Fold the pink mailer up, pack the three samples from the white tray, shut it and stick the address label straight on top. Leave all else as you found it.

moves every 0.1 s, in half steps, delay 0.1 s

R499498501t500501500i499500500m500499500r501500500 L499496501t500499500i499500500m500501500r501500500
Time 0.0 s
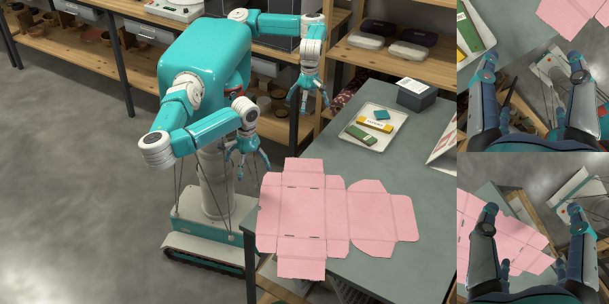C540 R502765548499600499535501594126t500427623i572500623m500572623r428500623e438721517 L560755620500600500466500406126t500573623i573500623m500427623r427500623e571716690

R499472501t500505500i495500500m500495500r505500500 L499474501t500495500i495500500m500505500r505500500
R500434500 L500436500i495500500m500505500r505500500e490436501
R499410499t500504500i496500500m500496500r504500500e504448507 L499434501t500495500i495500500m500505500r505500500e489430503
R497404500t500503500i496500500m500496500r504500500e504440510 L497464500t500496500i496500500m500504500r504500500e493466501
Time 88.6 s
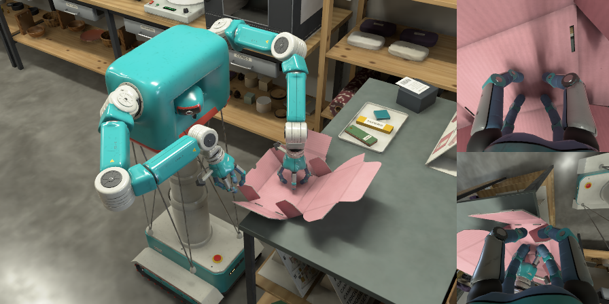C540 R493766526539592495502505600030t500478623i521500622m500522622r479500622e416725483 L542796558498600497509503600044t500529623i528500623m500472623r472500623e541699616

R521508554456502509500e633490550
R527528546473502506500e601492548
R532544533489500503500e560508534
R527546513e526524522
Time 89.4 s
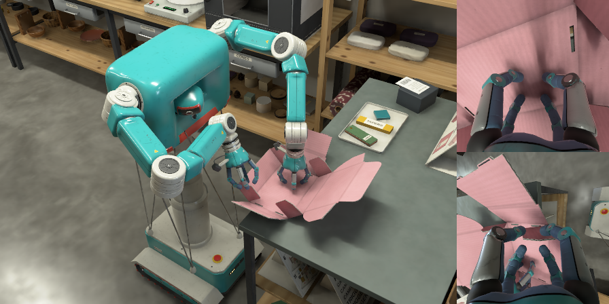C540 R502780537533588465501537593035t500475623i524500623m500524623r476500623e446728495 L542796558498600497509503600044t500528623i529500623m500472623r472500623e541699616

Lt500503501
R500500500
Lr499500500
hold
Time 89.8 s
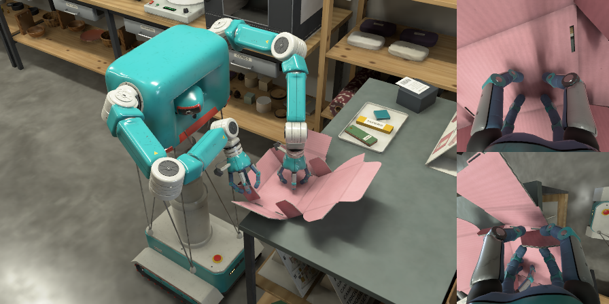C540 R503782536533588465501537593035t500475623i524500623m500524623r476500623e445729495 L542796558498600497509503600044t500529623i529500623m500472623r472500623e541699616

hold
Rt500505500i495500500m500496500r505500500
Lr499500501
Rt500505500i495500500m500496500r505500500
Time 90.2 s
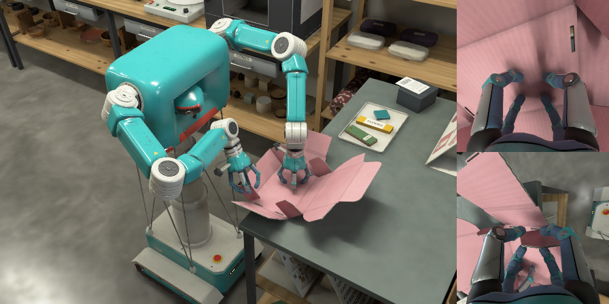C540 R503782537533588465501537593034t500476623i524500623m500524623r476500623e445729495 L542797558498600497509503600044t500529623i529500623m500472623r472500623e541699616

Rt500505500i495500500m500496500r505500500
Rt500505500i495500500m500496500r505500500 Lt500503502
Rt500505500i494500500m500496500r505500500
Rt500505500i494500500m500496500r506500500
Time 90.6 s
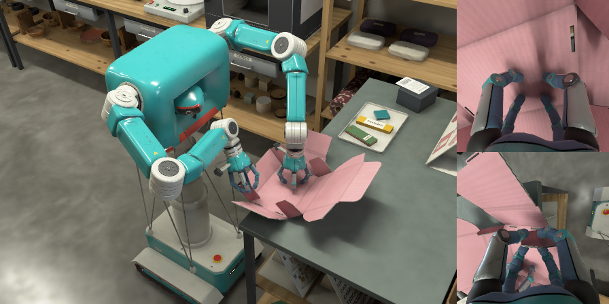C540 R503782537533588465501537593021t500484623i517500623m500518623r483500623e445729495 L542796558499600497509503600044t500529623i529500623m500472623r472500623e541699616

Rt500505500i494500500m500496500r506500500
Rt500505500i494500500m500495500r506500500 Lr498500501
Rt500505499i494500499m500495500r506500499
Rt500505499i494500499m500495500r506500499
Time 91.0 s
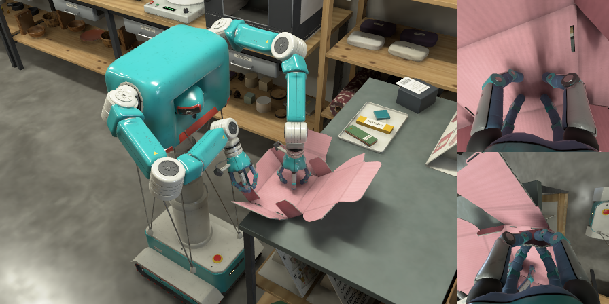C540 R503782537533588465501537593012t500489623i511500624m500514623r488500624e445729495 L542796558499600497509503600044t500528623i529500623m500472623r472500623e541699616

Rt500500499i498500499m500495500r501500499
Rm500495500
R500498500t500508496i488500493m500490494r513500493
Rt500521486i471500478m500473479r530500478
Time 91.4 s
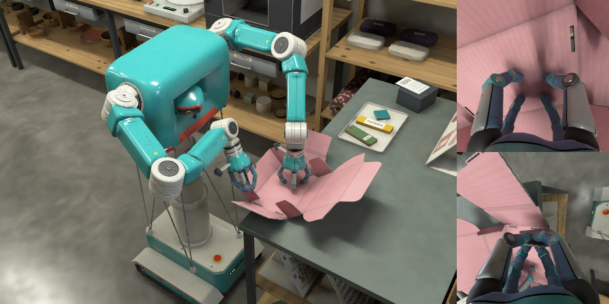C540 R503782537533588465501537593007t500490623i509500624m500510624r489500624e445729495 L542796558499600497509503600044t500528623i529500623m500472623r472500623e541699616

Rt500531475i460500459m500463461r540500460
Rt500531472i459500454m500461457r541500455
Lr497500500
Rt500530473i460500455
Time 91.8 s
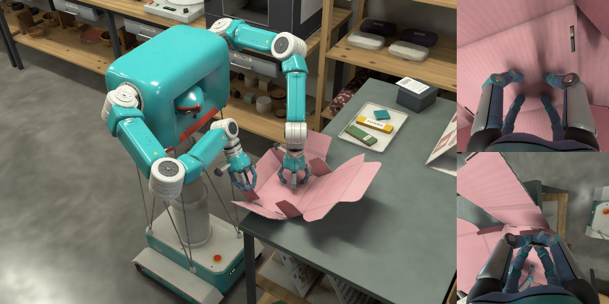C540 R503782537533588466500536593002t500493622i507500623m500509623r492500623e445729495 L542796558499600497509503600044t500529623i529500623m500472623r472500623e541698616

hold
Lr498500501
R504498496503500511500
R517498489511498529500
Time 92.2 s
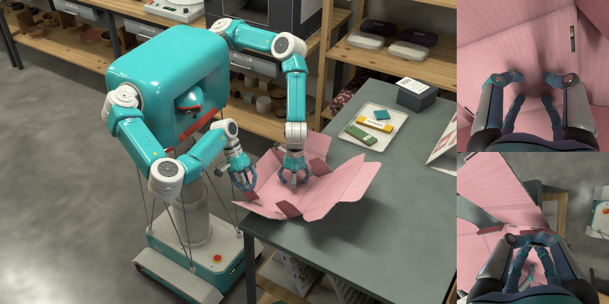C540 R503782537534588466500536593002t500493622i507500622m500509623r492500623e445729495 L542796558499600497509503600043t500528623i529500623m500472623r470500623e541699616

R526500486517498539500
R527502485519498540500
R526502484520496539500 Lt500503501r500500501
R526504486522496540500
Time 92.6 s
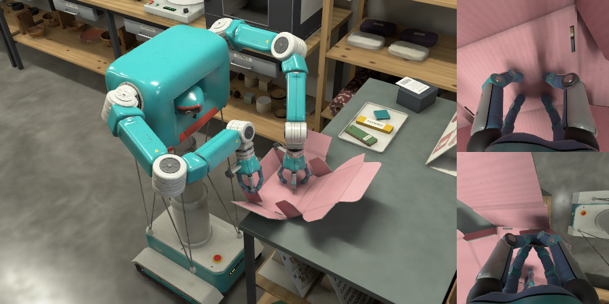C540 R508783534510598480490521597002t500493622i507500623m500509623r492500623e449727497 L542796558499600497509503600044t500528623i529500623m500472623r470500623e541698616

R526506486522496540500 L498490504
R526508486520496539500 L505448509
R524512488520494539500 L512416510497494500500t500500501r501500500e508438526
R521516491520494539500 L511416512497484500500t500498499r501500499e502436526
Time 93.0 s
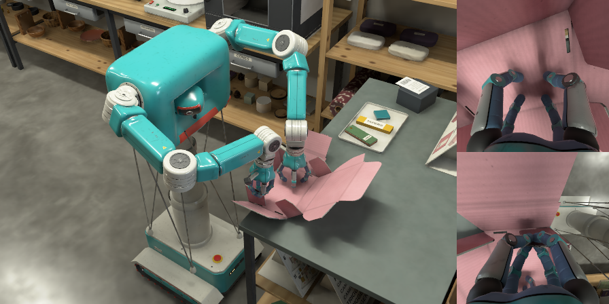C540 R513784531485599496484502599001t500493622i507500622m500508622r492500623e455727502 L542792558498600497509503600046t500531624i529500623m500472623r470500624e542695618

R517512492515496530500 L512436510496468501500e502450526
R509506495505500514500 L517460512494454503500e502464520
L517476512493444501500e507476521
R496500501499500501500 L515480510491438503500e509482521
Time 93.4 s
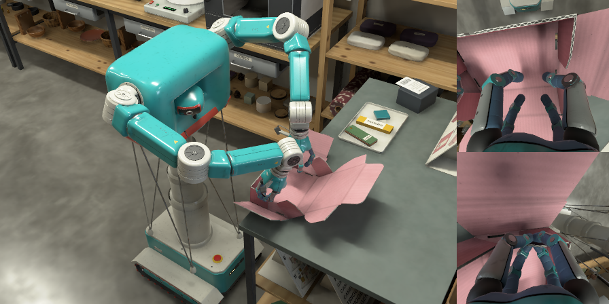C540 R516787530466594507482486597001t500493622i507500623m500508622r492500623e463728511 L546779561498600493487506599044t500529623i529500623m500472623r471500623e542683623

L517482512490438504500e508482520
L517484512490438504500e511486523
L515484513491438505500
L517484512490438507500e508486523
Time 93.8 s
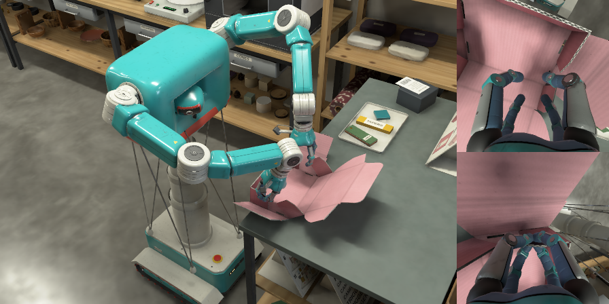C540 R516787530467594508482485597001t500493622i507500623m500508622r492500623e463729510 L550775563501599486439512578044t500529623i529500623m500472623r471500623e545679629

Ri460499455r540499456 L515484510490438507500e508486523
L517484512490438510500e512492524
L517484512490438510500e511490526
L517484512490440510500
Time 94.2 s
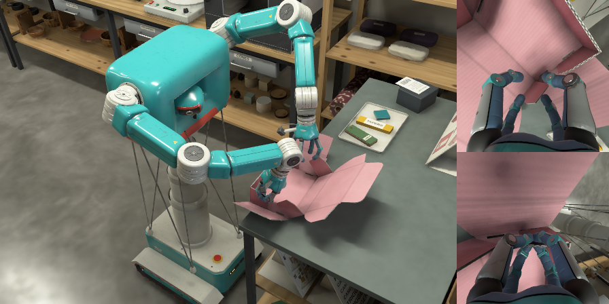C540 R516787530467594508482486597001t500493622i507500623m500508622r492500623e463729510 L554772565502598479410511541044t500529623i529500623m500472623r471500623e547676634

L517482512488440511500e506488524
L517484512488440514500
Ri460499454r540499456 L529494513490450512500
Ri460499454r540499456 L552510511494468508500
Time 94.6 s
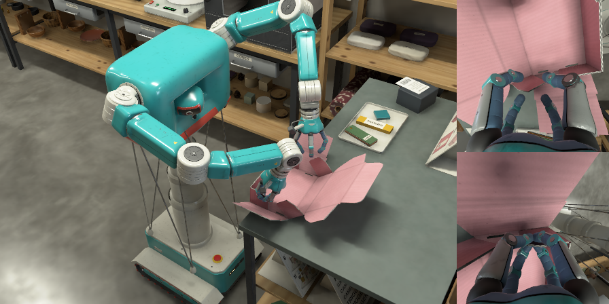C540 R516787530467594508482486597001t500493622i507500623m500508622r492500623e463729510 L558769567503596473400503498044t500529623i529500623m500472623r471500623e548674639

Ri460499454r540499456 L552516508498484504500
R500498500i460499454r540499456 L528510504
Ri460499454r540499456
Ri460499454r540499456 L496496501499500499500
